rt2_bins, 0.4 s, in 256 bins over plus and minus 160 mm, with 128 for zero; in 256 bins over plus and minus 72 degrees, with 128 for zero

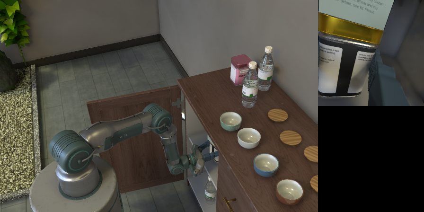R 748 89 577, 99 -15 1, -15 -99 0, 78. Camera 0 -983 1957, 29 72 -63, 90 -42 -7

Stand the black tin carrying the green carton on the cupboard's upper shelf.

0 175 121 126 127 128 128 79
